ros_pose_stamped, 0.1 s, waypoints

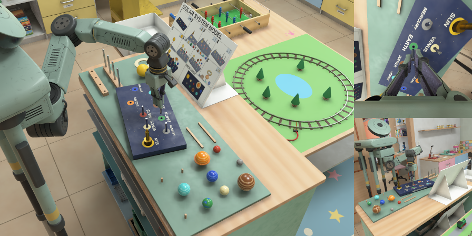R 624 -79 120, 0 0 -100, -100 -8 0, 6. Base. Camera -17 -914 1029, 48 55 -69, 75 -66 0
pose: {position: {x: 0.6236, y: -0.0789, z: 0.1198}, orientation: {x: -0.735, y: 0.678, z: 0.002, w: 0.002}}
gripper: {position: 0.0064}
base: {forward: 0.0000, left: 0.0000, turn_left: 0.000}

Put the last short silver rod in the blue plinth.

pose: {position: {x: 0.6237, y: -0.0817, z: 0.1038}, orientation: {x: -0.734, y: 0.679, z: -0.001, w: -0.001}}
gripper: {position: 0.0000}
base: {forward: 0.0000, left: -0.0002, turn_left: 0.000}
